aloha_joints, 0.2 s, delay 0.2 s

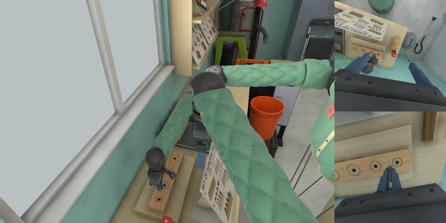R joints 88 1 -114 69 -83 67 -112, 836 193 149, 0 -1 -100, 2 100 -1, 9. L joints 105 64 -83 121 106 -104 60, 619 319 583, 0 0 -100, 0 100 0, 110. Torso joints 861. Base. Camera 581 770 1058, 25 -77 -59, -96 -26 -6
[1.835, 1.111, -1.441, 2.115, 1.858, -1.819, 1.048, 1.00, 1.542, 0.022, -1.995, 1.211, -1.449, 1.163, -1.952, 0.08, 0.861, 0.000, 0.000, 0.000]

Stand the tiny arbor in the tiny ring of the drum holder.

[1.835, 1.108, -1.441, 2.115, 1.859, -1.819, 1.050, 1.00, 1.512, -0.029, -1.993, 1.143, -1.454, 1.158, -1.960, 0.00, 0.861, 0.000, 0.000, 0.000]
